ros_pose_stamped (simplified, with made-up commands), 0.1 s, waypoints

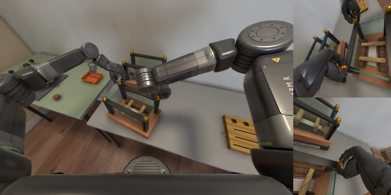R 418 -59 218, 0 0 -100, 72 -69 0, 25, tips 16 27 124, 22 68 126, 4 67 125, -13 61 122, -28 63 109. L 536 166 217, 0 1 -100, -21 98 1, 24, tips 14 -26 125, 21 -64 127, 3 -65 126, -13 -57 122, -27 -59 110. Base. Head 0 51. Camera 71 2 653, 62 0 -79, 0 -100 0
right_pose: {position: {x: 0.4176, y: -0.0590, z: 0.2184}, orientation: {x: 0.920, y: 0.391, z: -0.001, w: 0.001}}
right_gripper: {position: 0.0252}
right_thumb: {thumb_x: 0.0156, thumb_y: 0.0273, thumb_z: 0.1244}
right_index: {index_x: 0.0216, index_y: 0.0677, index_z: 0.1257}
right_middle: {middle_x: 0.0043, middle_y: 0.0673, middle_z: 0.1253}
right_ring: {ring_x: -0.0127, ring_y: 0.0611, ring_z: 0.1216}
right_little: {little_x: -0.0277, little_y: 0.0633, little_z: 0.1089}
left_pose: {position: {x: 0.5359, y: 0.1656, z: 0.2173}, orientation: {x: 0.106, y: -0.994, z: -0.003, w: 0.002}}
left_gripper: {position: 0.0237}
left_thumb: {thumb_x: 0.0137, thumb_y: -0.0255, thumb_z: 0.1248}
left_index: {index_x: 0.0213, index_y: -0.0638, index_z: 0.1267}
left_middle: {middle_x: 0.0033, middle_y: -0.0647, middle_z: 0.1257}
left_ring: {ring_x: -0.0127, ring_y: -0.0574, ring_z: 0.1217}
left_little: {little_x: -0.0271, little_y: -0.0593, little_z: 0.1096}
base: {forward: 0.0000, left: 0.0000, turn_left: 0.000}
head: {pan: -0.001, tilt: 0.898}

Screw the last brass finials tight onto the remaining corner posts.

right_pose: {position: {x: 0.4174, y: -0.0598, z: 0.2185}, orientation: {x: 0.791, y: 0.612, z: 0.000, w: -0.002}}
right_gripper: {position: 0.0321}
right_thumb: {thumb_x: 0.0154, thumb_y: 0.0239, thumb_z: 0.1244}
right_index: {index_x: 0.0215, index_y: 0.0697, index_z: 0.1257}
right_middle: {middle_x: 0.0043, middle_y: 0.0692, middle_z: 0.1255}
right_ring: {ring_x: -0.0127, ring_y: 0.0699, ring_z: 0.1217}
right_little: {little_x: -0.0277, little_y: 0.0721, little_z: 0.1089}
left_pose: {position: {x: 0.5359, y: 0.1636, z: 0.2193}, orientation: {x: 0.355, y: -0.935, z: -0.003, w: 0.002}}
left_gripper: {position: 0.0331}
left_thumb: {thumb_x: 0.0148, thumb_y: -0.0237, thumb_z: 0.1248}
left_index: {index_x: 0.0210, index_y: -0.0720, index_z: 0.1256}
left_middle: {middle_x: 0.0033, middle_y: -0.0699, middle_z: 0.1257}
left_ring: {ring_x: -0.0127, ring_y: -0.0696, ring_z: 0.1217}
left_little: {little_x: -0.0271, little_y: -0.0698, little_z: 0.1096}
base: {forward: 0.0001, left: -0.0002, turn_left: 0.000}
head: {pan: 0.000, tilt: 0.897}
